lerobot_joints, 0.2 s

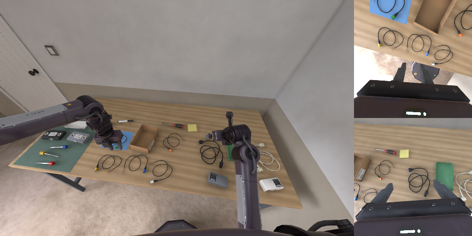R joints -4 -5 11 119 -17 -81 4, 519 -256 298, 55 0 -83, 0 -100 0, 110. L joints 92 49 -111 89 -71 2 130, 506 287 267, 0 0 -100, 0 -100 0, 36. Torso joints 945. Camera 136 -5 857, 69 -5 -72, -7 -100 0
{"right_j1.pos": -3.9, "right_j2.pos": -5.3, "right_j3.pos": 11.3, "right_j4.pos": 118.8, "right_j5.pos": -17.1, "right_j6.pos": -80.5, "right_j7.pos": 4.4, "right_grip.pos": 100, "left_j1.pos": 91.9, "left_j2.pos": 49.5, "left_j3.pos": -110.6, "left_j4.pos": 89.3, "left_j5.pos": -70.7, "left_j6.pos": 1.5, "left_j7.pos": 129.7, "left_grip.pos": 33, "t1.pos": 945.0}

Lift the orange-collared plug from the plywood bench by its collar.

{"right_j1.pos": -3.8, "right_j2.pos": -5.4, "right_j3.pos": 11.4, "right_j4.pos": 118.8, "right_j5.pos": -17.1, "right_j6.pos": -80.5, "right_j7.pos": 4.4, "right_grip.pos": 100, "left_j1.pos": 91.3, "left_j2.pos": 48.4, "left_j3.pos": -110.3, "left_j4.pos": 89.1, "left_j5.pos": -69.2, "left_j6.pos": 0.7, "left_j7.pos": 128.4, "left_grip.pos": 33, "t1.pos": 945.0}
